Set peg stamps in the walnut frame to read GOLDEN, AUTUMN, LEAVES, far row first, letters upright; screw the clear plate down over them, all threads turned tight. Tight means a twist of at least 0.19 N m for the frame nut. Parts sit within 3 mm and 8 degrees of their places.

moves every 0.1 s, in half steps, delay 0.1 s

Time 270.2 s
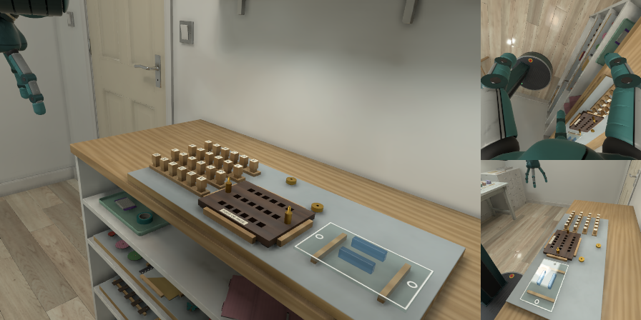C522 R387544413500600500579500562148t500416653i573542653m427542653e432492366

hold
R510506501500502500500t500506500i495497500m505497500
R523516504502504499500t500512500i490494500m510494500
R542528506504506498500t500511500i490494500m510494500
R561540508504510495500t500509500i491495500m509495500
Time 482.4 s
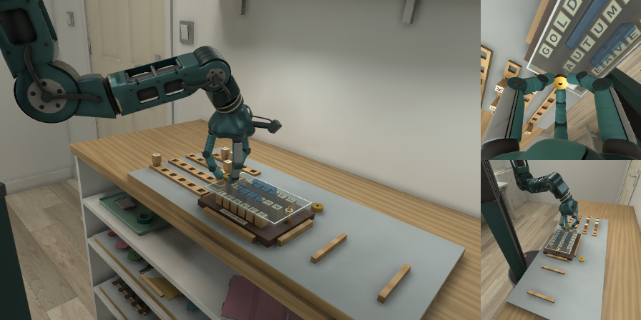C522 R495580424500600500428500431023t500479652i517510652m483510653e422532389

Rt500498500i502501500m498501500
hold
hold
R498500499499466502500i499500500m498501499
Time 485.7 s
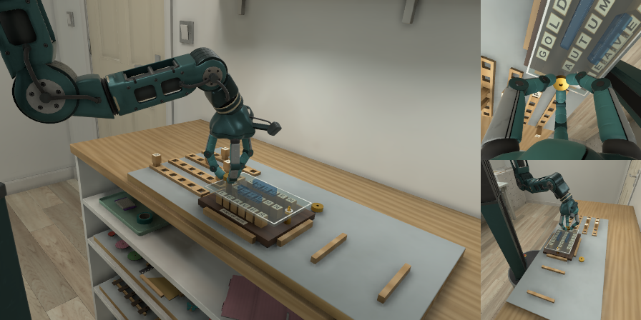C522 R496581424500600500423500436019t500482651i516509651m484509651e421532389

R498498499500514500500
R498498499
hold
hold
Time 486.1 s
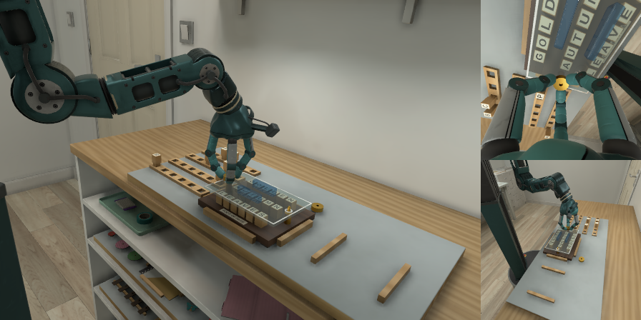C522 R496581424500600500417500444019t500482651i516509651m484509651e421532389

Rt500514493i483490490m518490490
Rt500499500i499500500m501500500
Ri501500500m499500500
Rt500499500i501501500m499501500
Rt500500499
hold
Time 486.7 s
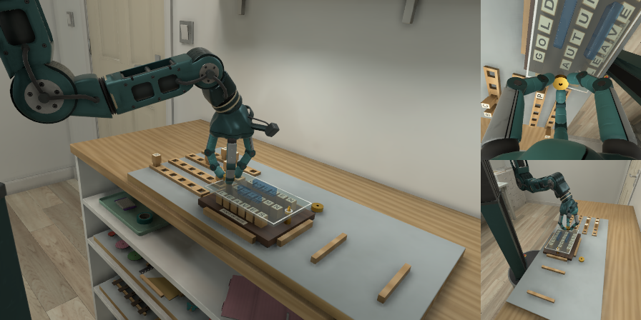C522 R496580424500600500417500445025t500479652i518510652m483510652e421532389

R500494500
R498480499m500500499
R504468499t500496500i504502500m496503500
R513462498t500495501m495503500
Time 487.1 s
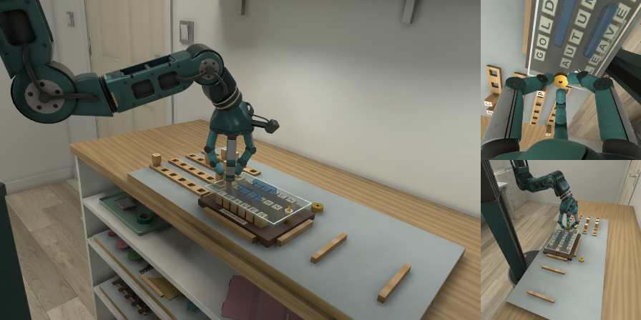C522 R495578424500600500416500445025t500479651i518510651m483510651e421532389

R537470494501502498500t500495501i505503501m495503501
R568486489t500497501
R592500484
R606506479499502498500
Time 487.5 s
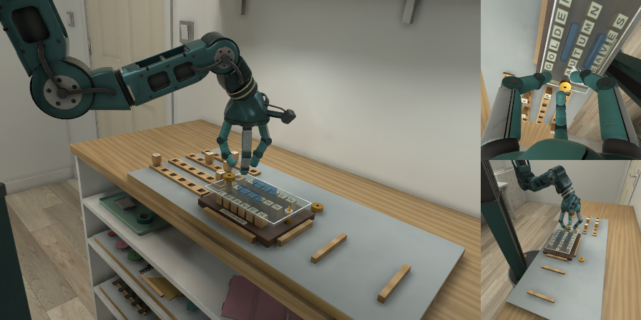C522 R506573422501600500416501446036t500474652i523513652m477513652e428530391

R608510480
R608510480499502496500
R604510481
R597510483501502496500
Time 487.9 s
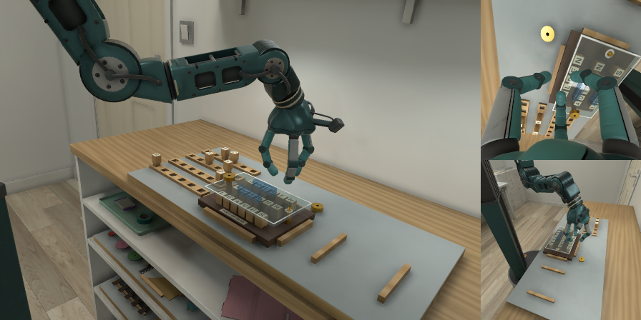C522 R529575418502600499415501447037t500473652i523513652m477513652e446523393

R579508486501502496500
R555504489
R531502495499500496500
hold
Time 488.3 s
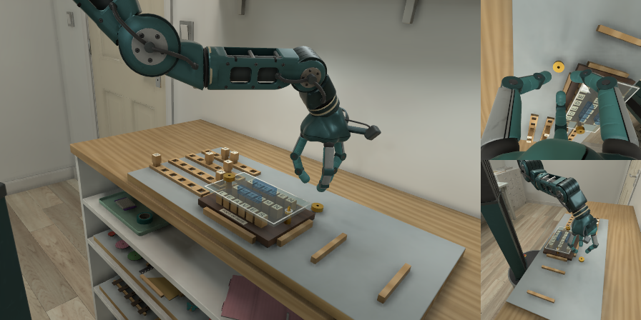C522 R544577415503600500415503448037t500473652i523513652m477513652e462512393

hold
hold
hold
hold
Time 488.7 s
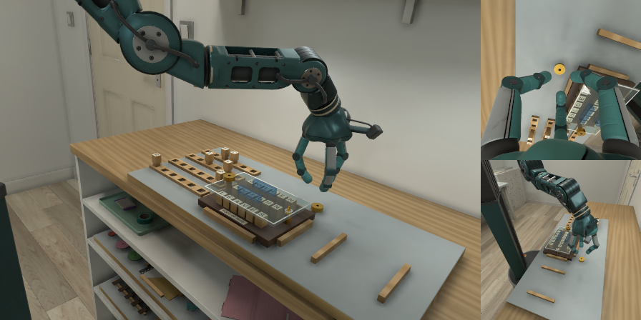C522 R544576415505600500415504448037t500473652i523513652m477513652e463511394

hold
R502500501
hold
hold
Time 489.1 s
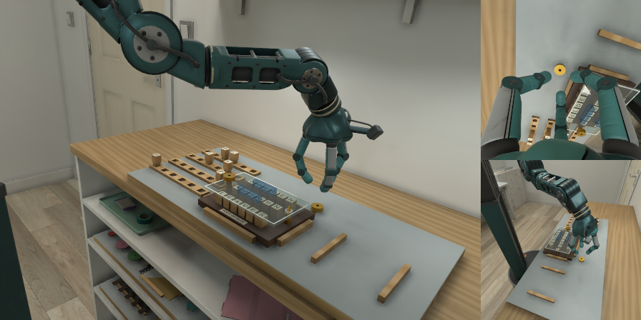C522 R545577415505600500415504448037t500473652i523513652m477513652e463511394

hold
R500504500
R500516500e502512501
R500524500e500524500
R499522502e500526500
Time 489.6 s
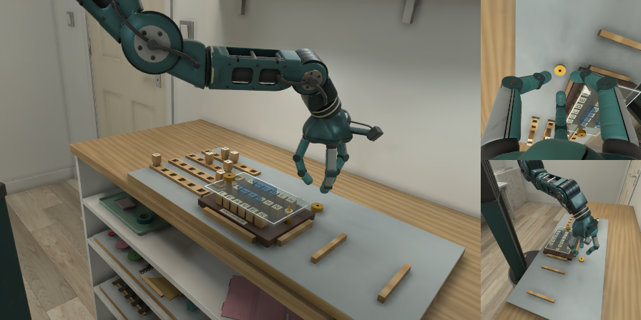C522 R545578415505600500415504448037t500473652i523513652m477513652e463512394

hold
hold
hold
hold
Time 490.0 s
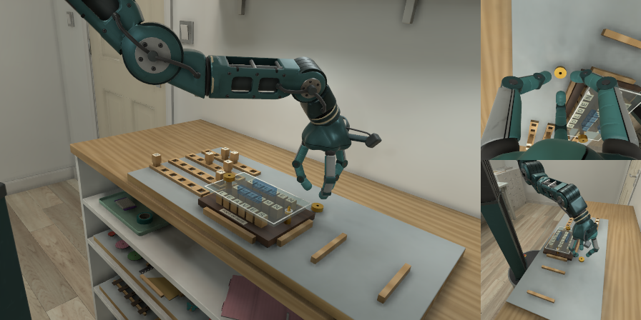C522 R545581415505600500415504448037t500473652i523513652m477513652e463515394

R500502500
R502510501
R503520503
R501536502
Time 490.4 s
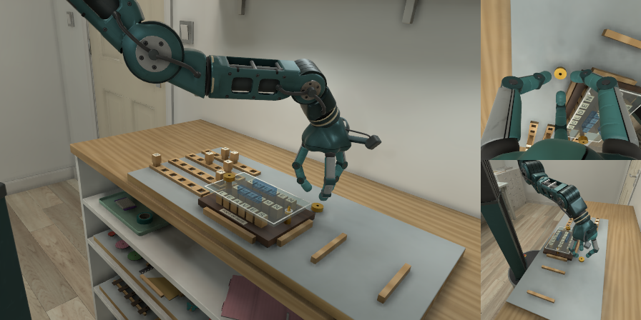C522 R545582415505600500415504448037t500473652i523513652m477513652e463515394

R499548502502502501500
R500544500
R500528500
R500514500
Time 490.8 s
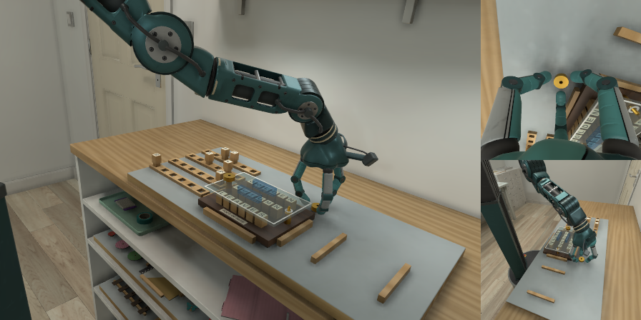C522 R545591416504600500414504449037t500473652i523513652m477513652e467511394

hold
Rm499501500
Rt500502500i498499500m502499500
Rt500504500i496498500m504498500
hold
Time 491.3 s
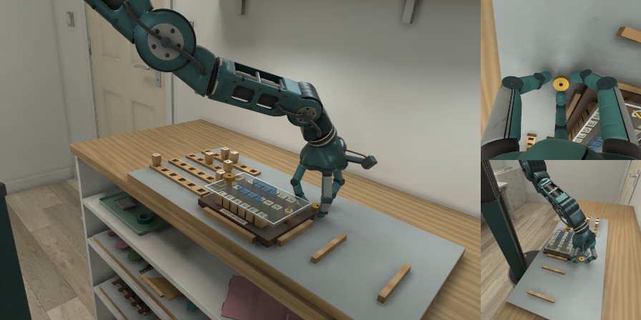C522 R545592416504600500414504449035t500474652i523513652m477513652e468510395

Rt500504500i496498500m504498500
Rt500504500i496498500m504498500
Rt500504500i496498500m504498500
Rt500504500i496498500m504498500
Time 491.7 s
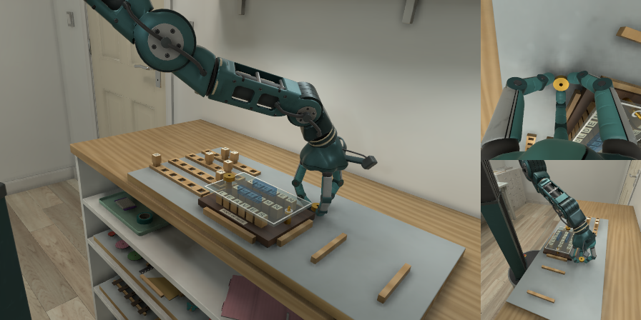C522 R545592416504600500414504449025t500479652i518511653m482510652e468510395

Rt500499500i499499499m501499499
Rt500503498i495497497m505497497
Rt500506497i491495495m509495495
Rt500509497i489494495m511494495
R500498500t500508497
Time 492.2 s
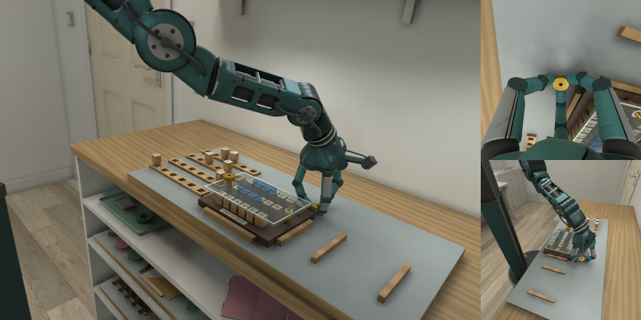C522 R545592416504600500414504449022t500480652i517510652m483510652e468510395

R500496500
R500494500
R500492500
R500488500
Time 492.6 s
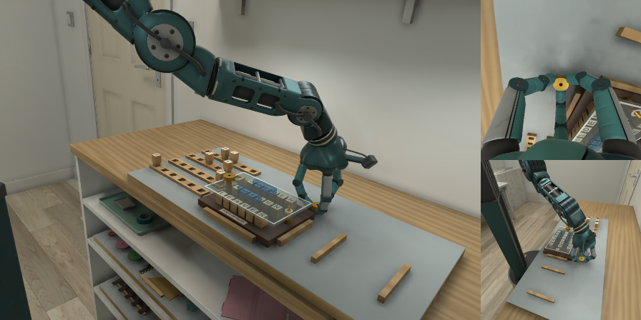C522 R545592416504600501414504449021t500481652i517510652m483510652e467510395

R500486500500498500500
R500482500500490500500
R498478499500482500500
R497476497500474500500
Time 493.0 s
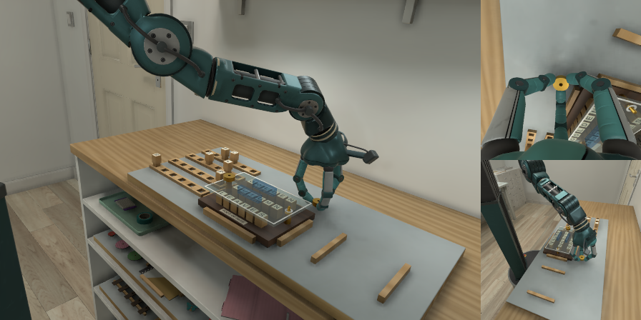C522 R545589416504600501416504446021t500481652i517510652m483510652e466512394

R497476495500468500500
R496474493500464500500
R494474492500464500500
R490476491500464500500
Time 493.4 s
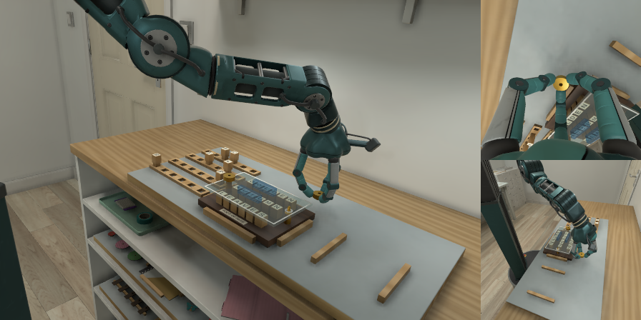C522 R545583415504600501430504429021t500481652i517510652m484510652e466512392

R489480488500464500500
R487484488499464502500
R486484485499464502500
R484486483501464502500
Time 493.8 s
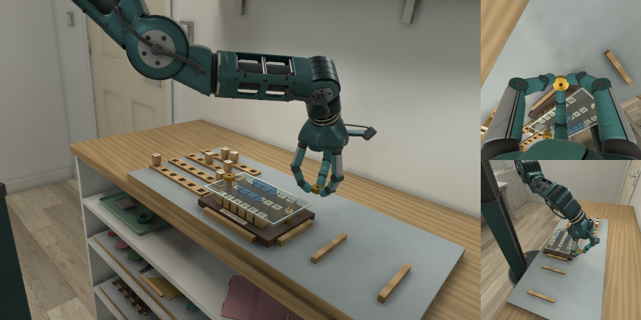C522 R542579413504600502452504413021t500481652i517510652m484510652e467512389

R483488480502464501500
R482490478500464500500
R479492479500464500500
R478494477499464502500
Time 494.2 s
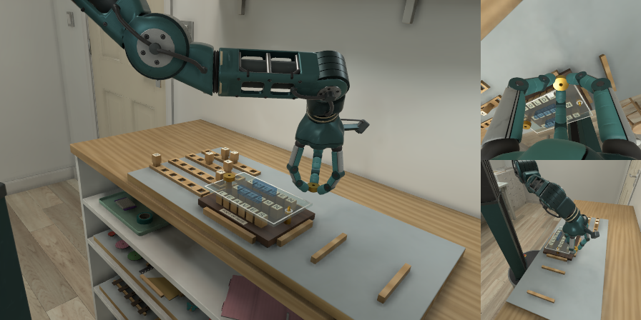C522 R539577409504600503477504403021t500481652i517510652m484510652e467512386

R478494477499464502500
R478496475499464502500
R478498475500464500500
R478500477500464500500
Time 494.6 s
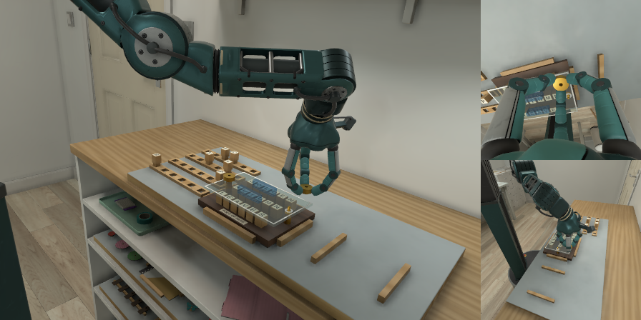C522 R534576404502600504504504400021t500481652i517510652m484510652e468511383

R478500477499464502500
R480500477499464502500
R482500482499464502500
R484502485500464500500
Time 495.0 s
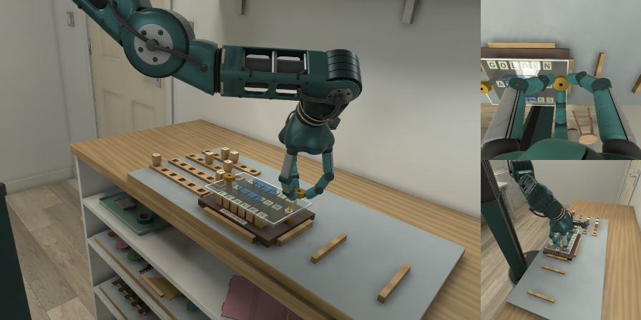C522 R530576398501600505530504405021t500481652i516510652m484510652e469510381

R486502485500464500500
R489502488500464500500
R490502491499466502500
R493504494498470501500
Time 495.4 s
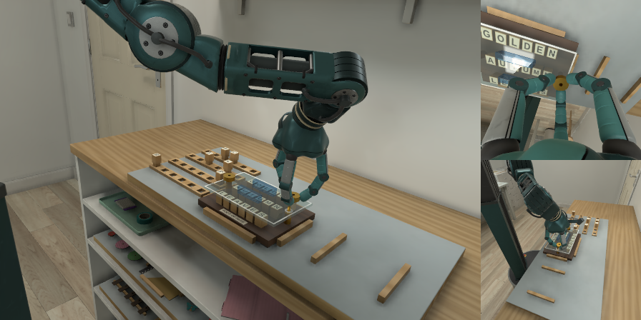C522 R527576395500600505555504416021t500481652i517510652m484510652e471507380

R497504495498478499500
R498504499500488500500
hold
R500502500
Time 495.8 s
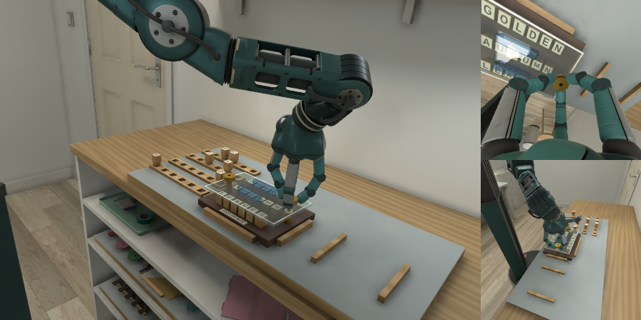C522 R526577394499600504568504426021t500481652i516510652m484510652e474504381

hold
hold
hold
R498500499
R496502499499500502500
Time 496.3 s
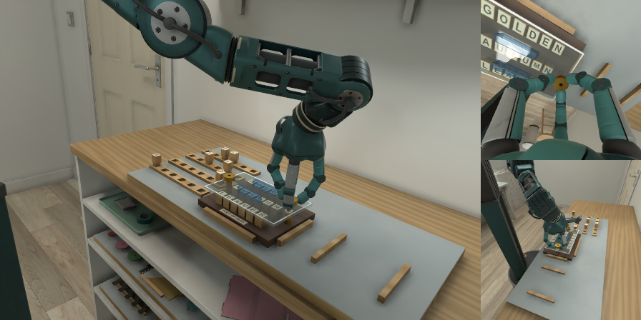C522 R526577394499600504568504427021t500481652i516510652m484510652e475503381

R496506499
R500506500
R500508500
R500508500500506500500
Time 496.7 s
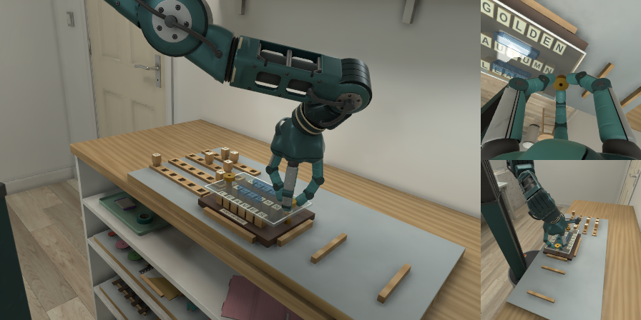C522 R525578394498600504568504427021t500481652i517510652m484510652e475502381

R500506500500538500500
R500502500500570500500
R498498499499592498500
R498500499499602498500
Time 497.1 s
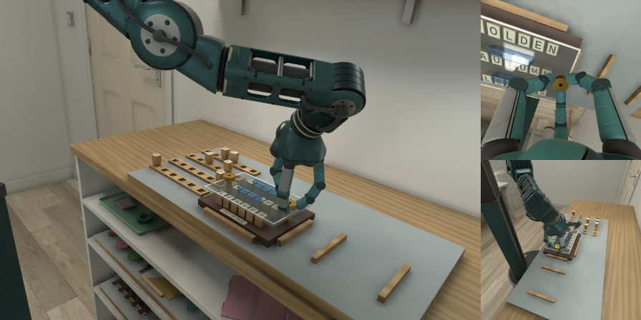C522 R526580394499600504547504412021t500481652i516509652m483510652e470509379

R498500499501606498500
R498500499502608499500
R498500499501608498500
R498500501500608500500
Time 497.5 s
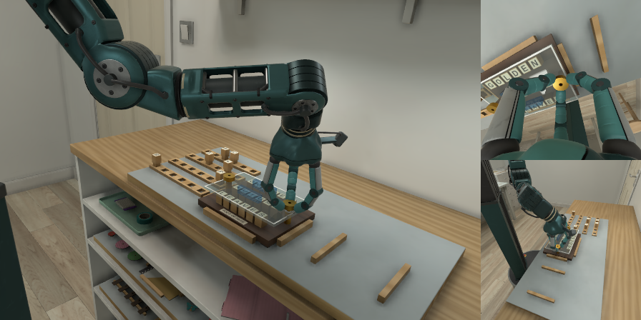C522 R525580394502600503472504404021t500481652i516509652m484510652e453523380

R498500501500608500500
R498500501501608498500
R498500501499580498500
R498498501499538498500t500508496i491494495m509494495
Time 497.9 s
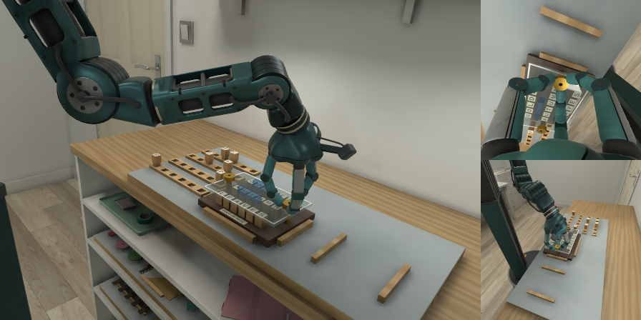C522 R525580394504600501412504453021t500481652i516509652m484509652e442530384

Ri491494495m509494495
Ri491494495m509494495
Ri491494496m508494496
R500500500501504504500t500504498i496497498m504497498
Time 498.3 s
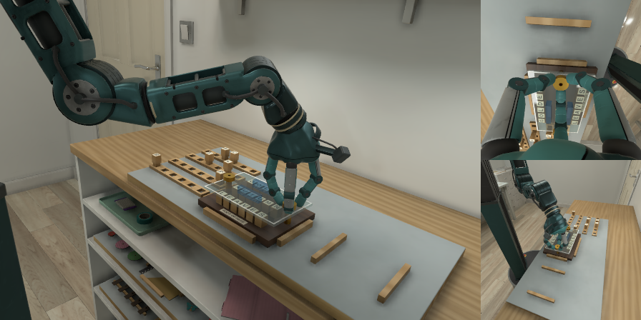C522 R525580394505600500405505468021t500481652i517510652m484509652e440530385

R502500501502512509500t500499500i500500501m500500501
R502500501500484508500i501500500m499501500
R500500500498434506500t500498500i501501500m499501500
R500502500499400502500t500498500i501501499m498501499
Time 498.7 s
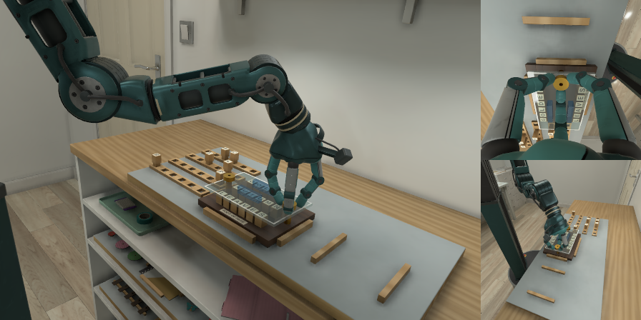C522 R525580394501600500406500467024t500480652i518510653m482510653e443529385

R502500501500390500500
R502500499502388501500
R502498499502388501500
R502498501502388501500i501501500
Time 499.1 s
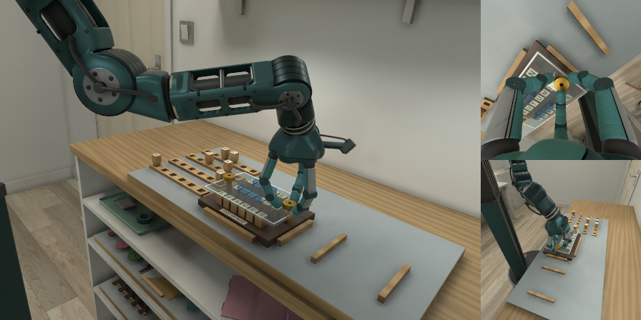C522 R525580394500600499455499411028t500478652i519511652m481511652e452524381

R500500500500388500500t500499501i500500501m499501501
R500500500500388500500t500503501i496498501m503498501
R500498500499388502500t500504500i496498500
R500496500501418502500t500505500i495497500m504497500
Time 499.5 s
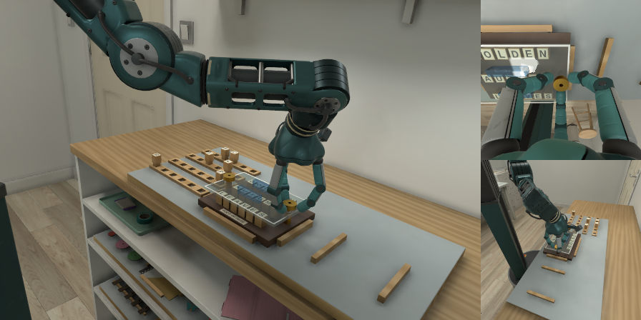C522 R525580394501600499536499407028t500478653i519511653m480511653e466513380

R499498502502462501500t500502499i497498499m502499499
R500500500500518500500t500504498i494496497m506496497
R500500500498572499500t500507496i490494494m511494494
R500500500498604499500
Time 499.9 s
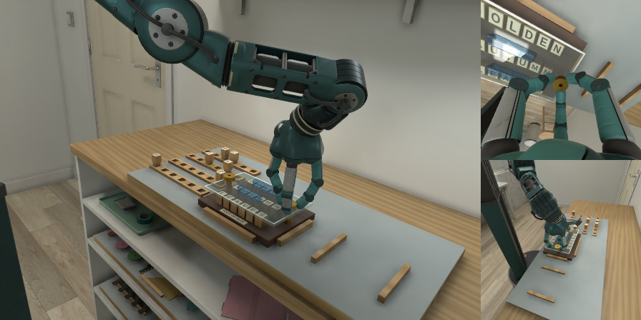C522 R526580394500600500562500422023t500480653i516509653m482510653e472506381

R498500499500612500500t500508497
R498498499502612499500t500508497i489494495m512493494
R498498499501612498500
R498498501501612498500
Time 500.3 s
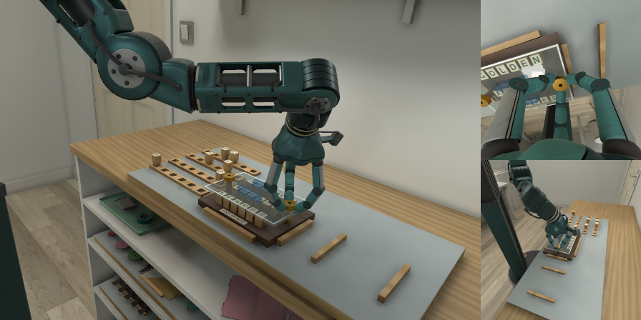C522 R526580394500600500488499401021t500481652i516509652m483510652e458520380

R498498501501612498500i490494495m511494495
R498500501500612500500t500504499i495497498m505497498
R499498502498610499500t500499500i499500500m499500500
R499498502499554498500i501500500
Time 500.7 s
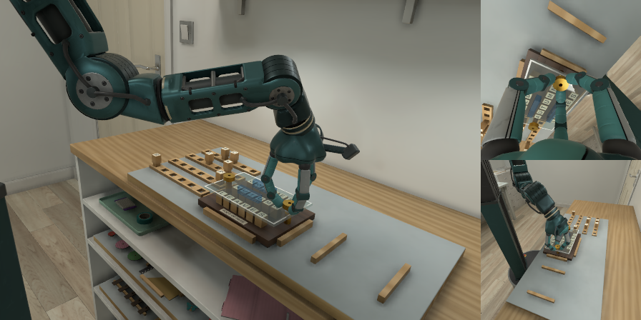C522 R526580394499600500419500441022t500481652i516509653m483510652e446528383

R499500502499468498500t500498500i501501500m499501500
R498502499498408501500t500498500i501500499m498501500
R500500500500390500500t500497500i501501499
R502500499500388500500
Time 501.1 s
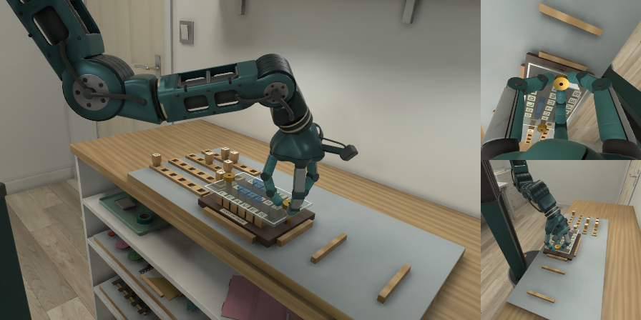C522 R525580394500600499423499436026t500478653i519511653m481511653e446528383

R502500499500388500500t500499500
R502500501500386500500i502501500
R500498500502388501500i499500500m501499500
R500498500499388502500t500505500i495497500m505497500
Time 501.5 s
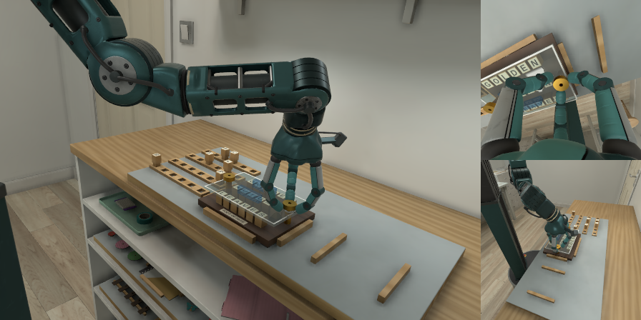C522 R526580394501600499495499400029t500477652i520511653m480512653e458520380

R502500501499390502500i495497500
R499498502501418502500t500505500i495497500m505497500
R499498502502462501500t500501499i498499499m503498498
R500500500500518500500t500504498i494496497m508495496
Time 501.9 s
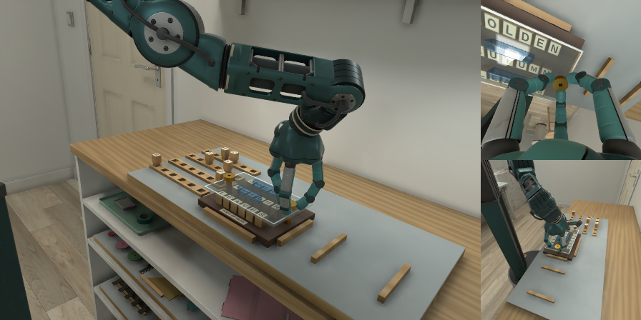C522 R526580394500600500564500423024t500480653i517510653m482510654e473505382

R500500500498572499500t500508496i490494494m512493493
R500498500498602499500t500509496i489494494m513492493
R498498501501612498500
R499498502501612498500
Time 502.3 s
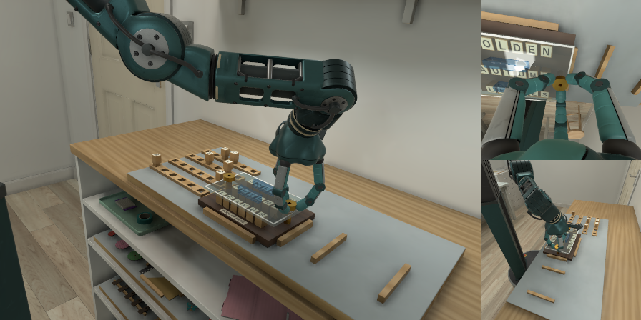C522 R526580394500600499530499404021t500481652i516509652m483510653e466513380

R498498501502612499500
R498498501501612498500
R498498501500612500500m511493494
R499498502500612500500t500504499i495497498m505497498
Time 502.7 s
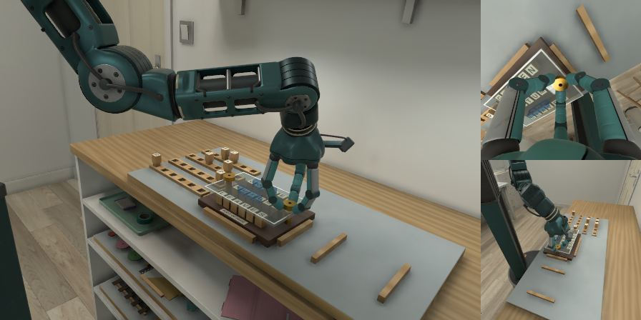C522 R526580394500600500450500414021t500481652i516509652m483510653e451525381

R499498502499612498500t500499500i499500500m499500500
R499498502499584498500i501500500
R499498502499540498500t500498500i501501500m499501500
R500500500t500498500i501501499m498501500
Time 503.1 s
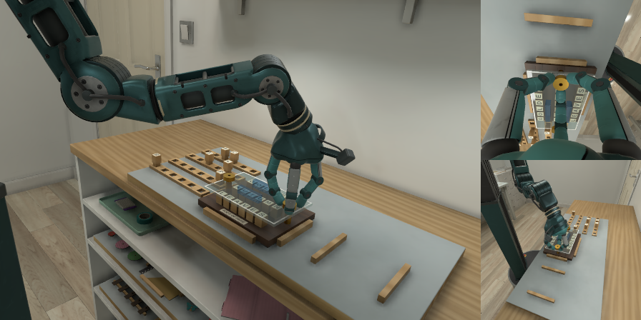C522 R526580394500600501404500471024t500479652i518510653m482510653e443529385

Rt500497500i501501499m498501500
Rt500499500
hold
Ri501501500m499501500
